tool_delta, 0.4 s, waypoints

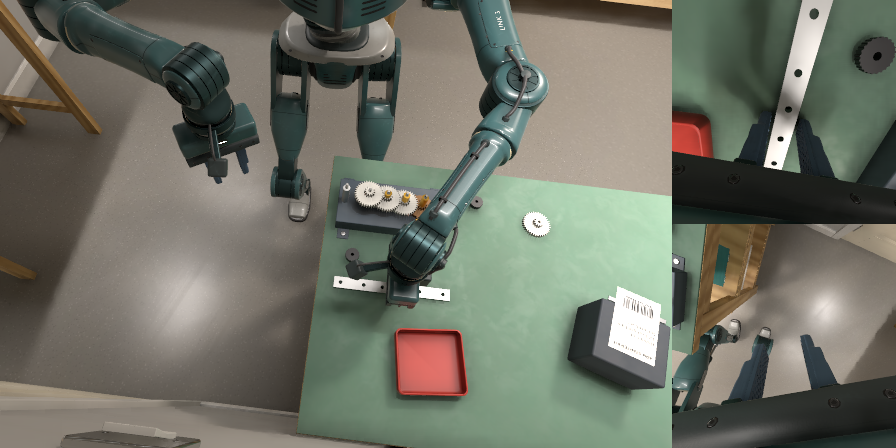R -155 574 361, 0 100 -1, -90 -1 -45, 37. L 141 720 201, 0 100 -1, 11 1 99, 29. Base. Camera 735, 4 91 42, 100 -5 0

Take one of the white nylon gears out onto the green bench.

R500500500 L501500495500500500507 B500500500
